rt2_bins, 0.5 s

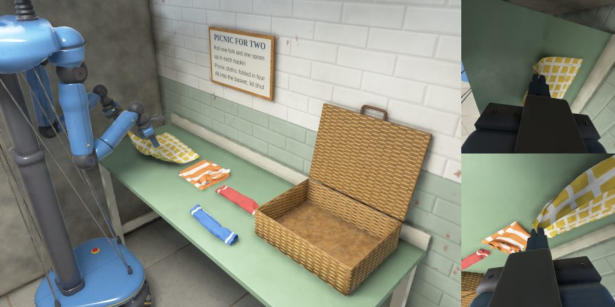R 414 -172 980, 35 0 -94, 32 94 12, 2. L 413 207 981, 35 0 -94, 94 -3 35, 2. Base. Camera -380 -1633 1772, 59 66 -47, 74 -67 -3

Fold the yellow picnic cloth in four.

0 124 128 125 128 129 128 246 124 128 125 127 129 128 246 128 128 128
